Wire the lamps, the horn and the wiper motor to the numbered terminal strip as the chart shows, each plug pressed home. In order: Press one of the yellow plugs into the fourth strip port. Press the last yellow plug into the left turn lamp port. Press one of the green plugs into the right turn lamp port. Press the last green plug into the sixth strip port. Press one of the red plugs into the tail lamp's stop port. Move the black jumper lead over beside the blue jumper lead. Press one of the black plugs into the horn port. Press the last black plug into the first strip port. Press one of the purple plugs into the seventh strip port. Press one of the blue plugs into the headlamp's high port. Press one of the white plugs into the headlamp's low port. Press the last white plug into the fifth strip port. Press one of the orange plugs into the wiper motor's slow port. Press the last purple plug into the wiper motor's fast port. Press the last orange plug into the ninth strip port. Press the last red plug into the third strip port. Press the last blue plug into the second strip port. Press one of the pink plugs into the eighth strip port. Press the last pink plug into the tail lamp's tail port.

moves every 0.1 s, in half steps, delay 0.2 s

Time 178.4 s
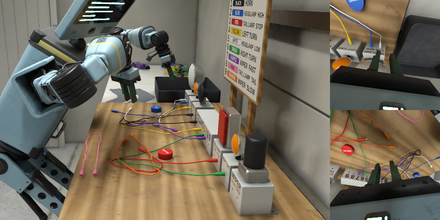C517 R470590565519596521424501565026e443554479 L509593695533594499502500600026e429549742

R485518629504478498500e591484611 L403460539501522506500
R486512626504478498500e579490619 L398474539501524506500
R485506629504480500500e566486624 L395488540500524504500e421542529
R485502629504480498500e550484625 L395496540502524504500
R485500629504480498500e538486627 L405502538503522505500
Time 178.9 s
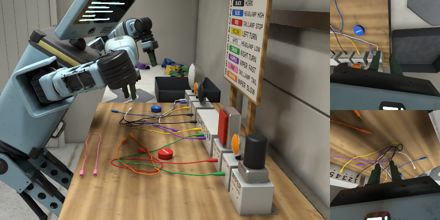C517 R466596599515595526413500549026e468548508 L484579705529596493523500597026e411556752

R487502628504480498500e529496627 L417500531501520506500
R488510625504480498500e520504622 L439500522500514504500
R488524621504480498500e512512615 L463502515501510502500
R490540615504480498500e506524609 L483502506
R492554607502482499500e502534600 L495500503
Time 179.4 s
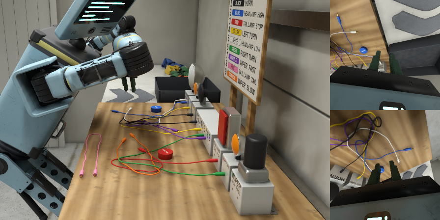C517 R461598633510595530405500532026e478546542 L461579714524596489540500592026e392566757

R494560593503486501500e499540586 L500500500
R495558574504488498500e496538567
R497546551504492498500e497528542
R499530532502496499500
R503514514
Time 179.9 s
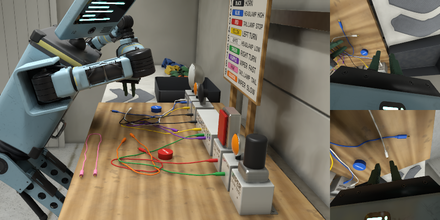C517 R458612660505594533401500517026e478554568 L458579715524597489542500591026e390567757

R502506504
hold
hold
R501512502
R501526502497500499500
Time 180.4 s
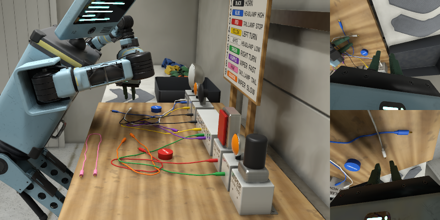C517 R458616664505594534401500515026e478557572 L458579714524597489542500591026e390567757

R501542502496502500500
R501548502
R498548501498502501500
R500540500498502501500
R500530500
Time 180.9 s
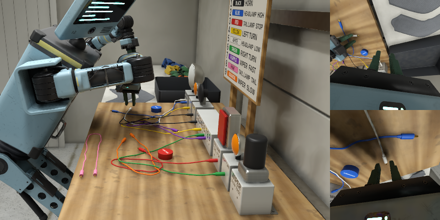C517 R458625664505595532401500516026e478561573 L458579715524597489542500591026e390567757

R500520500
R500510500
hold
hold
R500504500500500500474
hold
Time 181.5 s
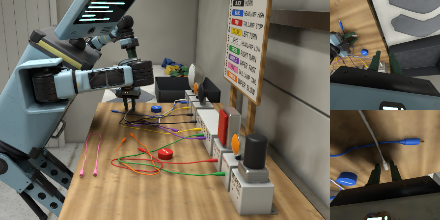C517 R457631664505595531401500517026e478565574 L458579714524597489542500591026e390567757

hold
hold
hold
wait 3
R501496502e498488501
R502486499e499486498
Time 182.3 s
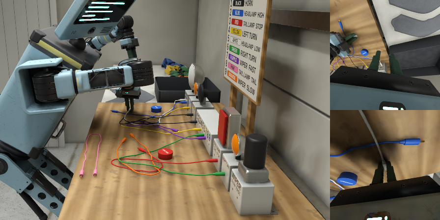C517 R458631664506595531401500517010e478565574 L458579714524597489542500591026e390567757

R505464493500504500500e502476490
R511448483500508500500
R524430468500512500500
R533420454500518500500
R542414442500524500500
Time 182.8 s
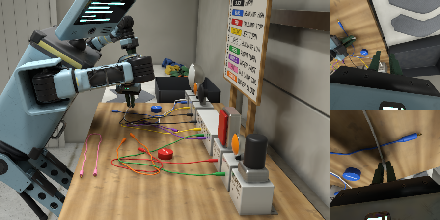C517 R459624663507595531402500520010e478560572 L458579715524597489542500591026e390567757

R549416434500528500500e499448428
R555422427498530501500
R559434422498532501500
R564452418500534500500
R569468411500536500500e491484417
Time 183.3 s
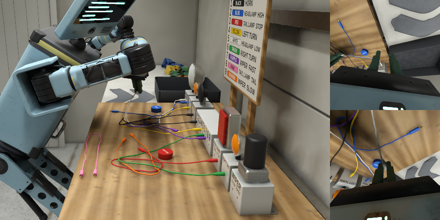C517 R471602647513595529409500541010e478547555 L458579714524597489542500591026e390566757

R571484405500538500500e488490416
R573494402500542500500e488500419
R575500401500542500500e485504422
R576500403500540500500e482506426
R575500401500540500500e481508431
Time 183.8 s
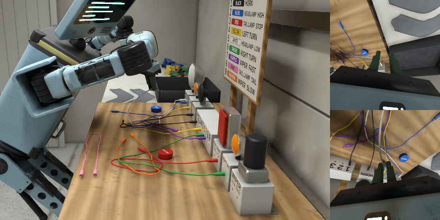C517 R490594622523595523429500570010e476544532 L458579714524597489542500591026e390567757

R573502402500540500500e482510442
R574512404499540498500e482512448
R571524410499538498500e487520457
R566542414498536501500e490526463
R560558420500534500500e493530468
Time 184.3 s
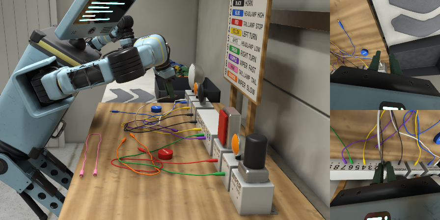C517 R510595596530595513460500592010e471547514 L458579714524597489542500591026e390567757

R551566433499528498500e494534471
R544568446499522498500e500536482
R534566465500514500500e503530492
R522558482500508500500
R514550493
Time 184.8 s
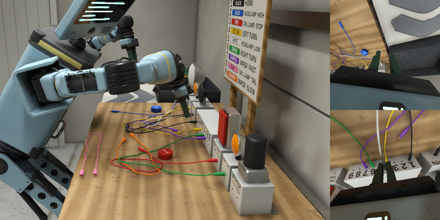C517 R525610576532595504487500599010e469556506 L458579714524597489542500591026e390567757

R508536498
R504524500
R503514501
R501508502500502500500
hold
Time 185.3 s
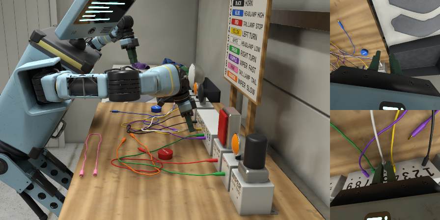C517 R529622573532595503491500600010e471561506 L458579715524597489542500591026e390567757

hold
hold
R507496492
R514494484
R514498488
R512504496
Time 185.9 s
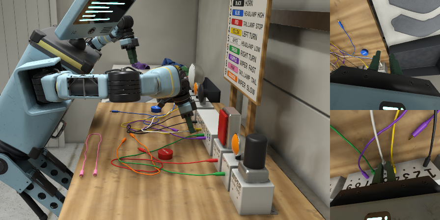C517 R530623573532595502492500600010e471562507 L458579715524597489542500591026e390567757

R512504501
R512502501
R512500501
R514500502
R519500502
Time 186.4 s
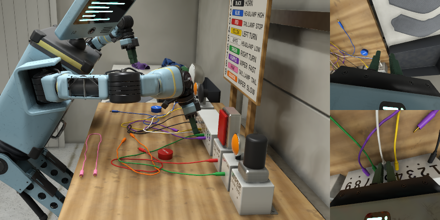C517 R533623572532595502492500600010e471562507 L458579715524597489542500591026e390567757

R523500502
R528500502
R530500502
R525500501
hold
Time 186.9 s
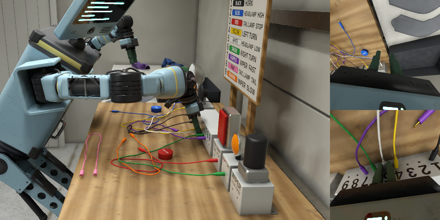C517 R536623572530595502492501600010e472563509 L458579714524597489542500591026e390567757

hold
R509500500e496494493
R497500499e492494484
R495500498502500495500e492494488
hold
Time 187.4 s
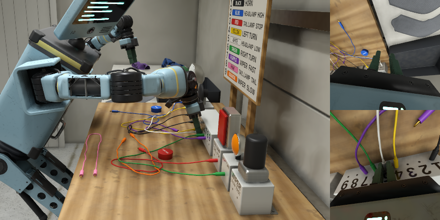C517 R536623572530595502491501600010e473563510 L458579714524597489542500591026e390567757

R496500500
hold
R496498500498500501510
R496498500498500501509
R496498500500500500500
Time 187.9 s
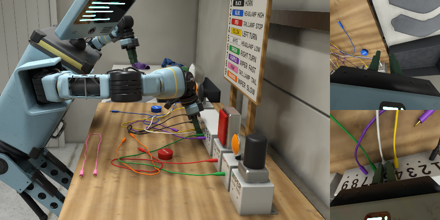C517 R536624572533594503491500600010e472562508 L459579715523597489542500591026e390567757

hold
hold
R500494500
R497482499
R492464502500498500500
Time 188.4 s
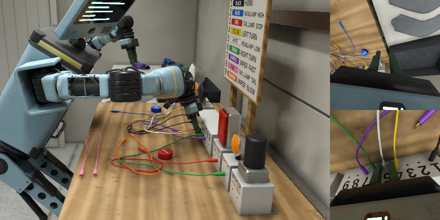C517 R535623572533594502491500600019e472562508 L458579714524597489542500591026e390567757

R483452506500494500507
R469436514500486500500
R456424523500480500500
R438424532500470500500e484460490
R424434541500462500500
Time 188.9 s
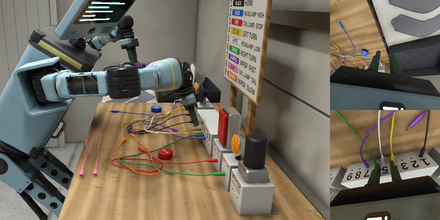C517 R531613573533594504486500599026e470558506 L458579715524597489542500591026e390567757

R412452547500456500500
R407470550500454500500
R412484547500456500500
R423494542501462502500e498494501
R442500532501472502500e499492503
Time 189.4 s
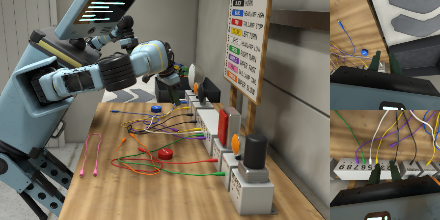C517 R510597584530594515453500588026e466551503 L458579714524597489542500591026e390567757

R464502521500480500500
R480502510
hold
R500500500
hold
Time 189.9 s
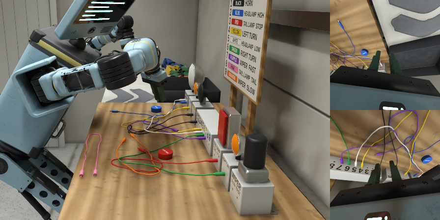C517 R497596592525594522433500575026e466549504 L458579715524597489542500591026e390566757

hold
B500497500
B500492500
B500486500
B500481500
B500476500
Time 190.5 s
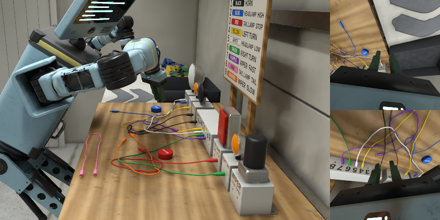C517 R497596590525594522433500575026e466549502 L459579713524597489542500591026e390566755

B500472500
B500468500
B500466500
B500465500
B500464500
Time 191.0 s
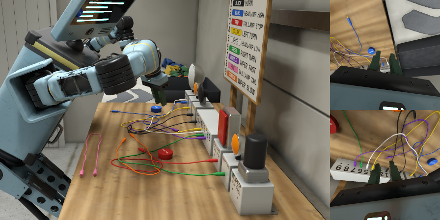C517 R498596575525594522434500575026e467549489 L460579698524597489542500591026e391566742

B500464500
B499466501
B499468501
B500471500
B500475500
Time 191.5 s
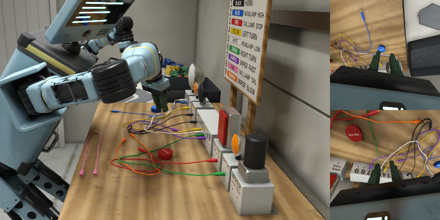C517 R500596556525594522433500575026e469549470 L461579679524597489542500591026e393566723

B500479500
B500484500
B500490500
B500495500
hold
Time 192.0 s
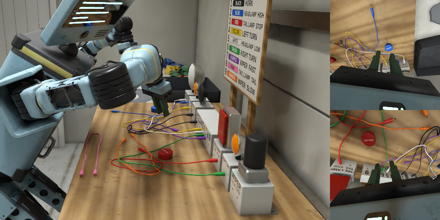C517 R500596544525594522433500575026e470549457 L462579667524597489542500591026e394566710

hold
hold
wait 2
E506500
E527500
E558500
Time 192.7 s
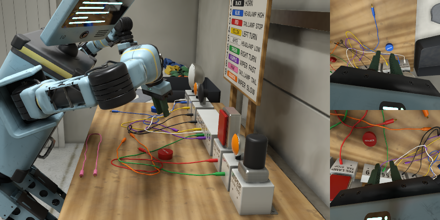C517 R501596544525594522433500575026e470549456 L462579666524597489542500591026e394566709

E588500
E603500
E597500
E570500
hold
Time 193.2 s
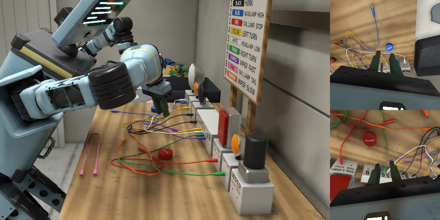C517 R501596544525594522433500575026e470549456 L462579666524597489542500591026e394566709

hold
hold
hold
hold
hold
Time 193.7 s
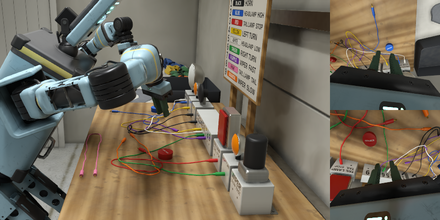C517 R501596544525594522433500575026e470549456 L462579666524597489542500591026e394566709

R498500502
R488500505500494500500
R475500512500486500500
R454504522500478500500
R435506535500468500500
R418514541500460500500
R410526544500456500500e514502521
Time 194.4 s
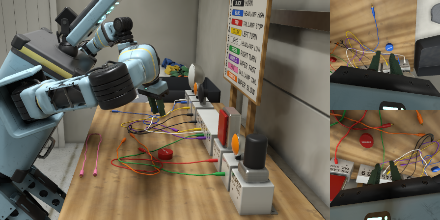C517 R495597546523594524427500568026e470549456 L462579666524597489542500591026e394566709

R412544545502456500500e518508528
R418556541500460500500
R433560534500466500500
R445556527502474500500
R462544517502482500500
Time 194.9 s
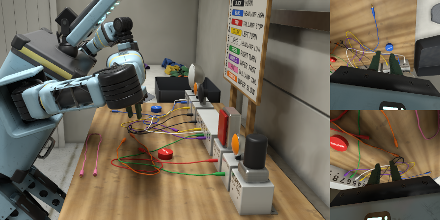C517 R472606558512594531406500535026e475552463 L462579666524597489542500591026e394567709

R477528510500488500500
R490514505
hold
R500500500
hold
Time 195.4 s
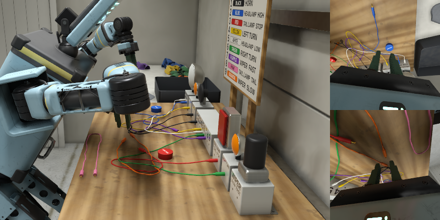C517 R463616562507594533402500520026e479557469 L462579666524597489542500591026e394567709

R500502500
R500512500
R498526502500500502500
R498540502
R498550502
R498548502498500500500e507520511
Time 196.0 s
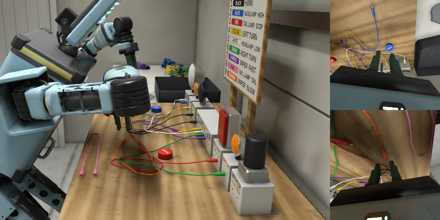C517 R462619562506594533402499520026e480559469 L462579666524597489542500591026e394567709

R498540500
R500530500
R500522500
hold
R500506500500500500474
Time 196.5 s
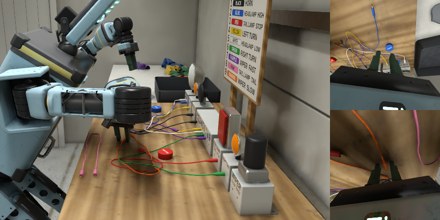C517 R462630562506594532402500520026e481565471 L462579666523597489542500591026e393566709

hold
hold
hold
hold
hold
R498496500
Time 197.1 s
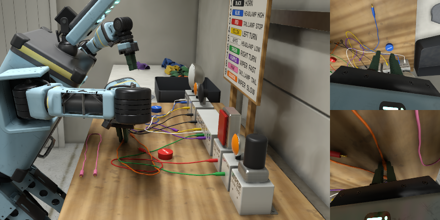C517 R462630562507594533402500520010e481566471 L462579666524597489542500591026e394566709

R500484498
R507464493500504500500
R516446481500508500500
R527426464500512500500
R537414449500518500500
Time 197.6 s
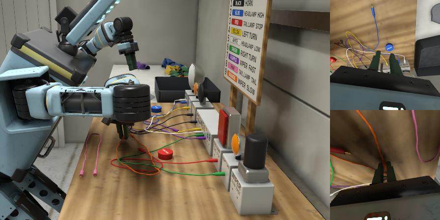C517 R463625561507594533402500522010e481564470 L462579667524597489542500591026e394566709

R546412438500522500500e450456427
R554412430500526500500e444462427
R559420423500530500500e442476429
R563434417500532500500e443490435
R570454410500534500500e445504439
